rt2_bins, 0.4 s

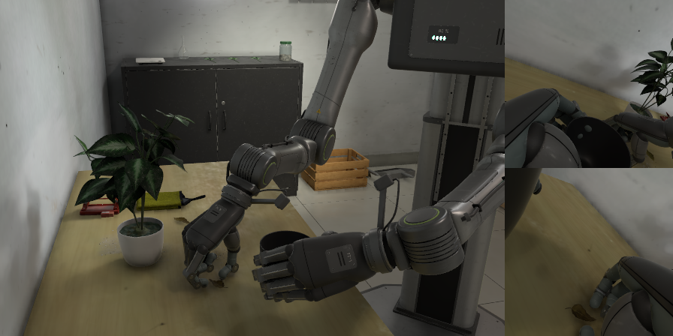R 706 -316 726, 4 -1 -100, 96 -29 4, 14, tips 20 33 127, 20 79 129, 7 52 89, -12 48 79, -25 46 71. L 715 -155 838, -43 -73 -53, -86 51 0, 79, tips 18 -4 148, 25 -101 149, 5 -100 149, -15 -97 145, -32 -106 130. Camera 1338 161 1246, -80 -49 -33, -53 85 1

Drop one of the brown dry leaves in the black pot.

0 128 128 128 128 128 128 237 128 132 128 129 123 128 128 128 128 128 128 128 128 128 128 128 128 128 128 128 128 111 128 128 128 128 128 128 128 128 128 128 128 128 128 128 128
